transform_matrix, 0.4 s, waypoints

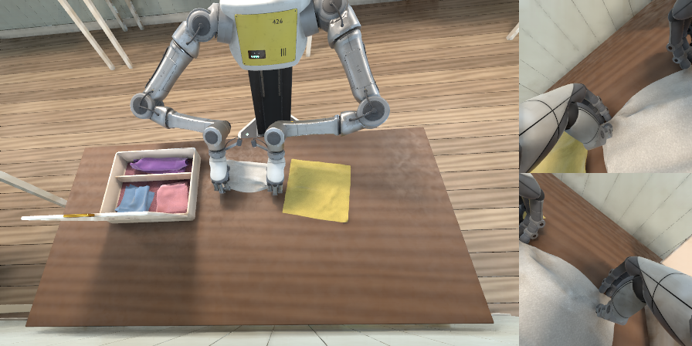R 553 -205 17, 0 0 -100, 100 -9 0, 22, tips 16 32 134, 25 70 135, 6 72 136, -11 69 131. L 568 -10 13, -1 0 -100, -100 6 1, 6, tips 18 -45 129, 24 -65 133, 6 -71 133, -11 -72 131. Base. Camera 997 13 999, -44 -7 -89, 1 100 -9
right matrix: 0.087 0.996 -0.002 0.553 0.996 -0.087 0.004 -0.205 0.003 -0.002 -1.000 0.017; gripper: 0.022; thumb: 0.016 0.032 0.134; index: 0.025 0.070 0.135; middle: 0.006 0.072 0.136; ring: -0.011 0.069 0.131
left matrix: -0.057 -0.998 -0.006 0.568 -0.998 0.057 0.003 -0.010 -0.003 0.006 -1.000 0.013; gripper: 0.006; thumb: 0.018 -0.045 0.129; index: 0.024 -0.065 0.133; middle: 0.006 -0.071 0.133; ring: -0.011 -0.072 0.131
base: 0.000 0.000 0.000

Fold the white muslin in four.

right matrix: 0.082 0.997 0.003 0.549 0.997 -0.082 0.002 -0.205 0.002 0.002 -1.000 0.015; gripper: 0.012; thumb: 0.017 0.038 0.134; index: 0.025 0.063 0.135; middle: 0.006 0.065 0.135; ring: -0.011 0.064 0.131
left matrix: -0.056 -0.998 -0.013 0.562 -0.998 0.056 0.003 -0.010 -0.003 0.013 -1.000 0.011; gripper: 0.000; thumb: 0.017 -0.052 0.128; index: 0.024 -0.059 0.132; middle: 0.006 -0.064 0.133; ring: -0.011 -0.065 0.131
